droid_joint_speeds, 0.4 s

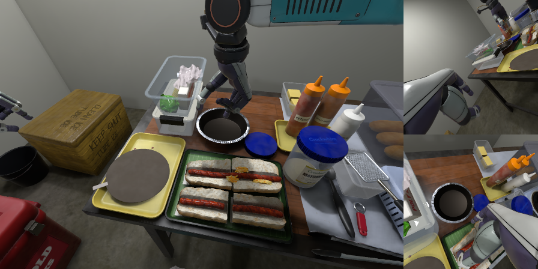R joints 114 17 -102 94 103 -86 136, 501 47 951, -25 47 -85, 40 -75 -53, 42, tips 15 6 122, 15 91 122, 6 37 87, -9 31 78, -18 32 70. L joints 122 111 -112 93 -49 58 116, 398 537 923, 30 -20 -93, -77 52 -36, 10, tips 15 -27 122, 15 -68 123, 6 -36 87, -9 -31 78, -19 -32 70. Torso joints 315. Camera 147 15 1223, 69 13 -71, 18 -98 0

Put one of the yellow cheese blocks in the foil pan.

[-0.01, 0.20, -0.05, -0.40, -0.14, -0.12, -0.80, 0.58, 0.001, -0.006, 0.000, 0.001, -0.009, 0.003, 0.000, 0.000, 0.000, 0.000, 0.000, 0.000, 0.000, 0.000, 0.000, 0.00, 0.00, -0.01, 0.00, 0.00, 0.00, -0.01, 0.89, 0.000, 0.000, 0.000, 0.000, 0.000, 0.000, 0.000, 0.000, 0.000, 0.000, 0.000, 0.000, 0.000, 0.000, 0.000, 0.002]
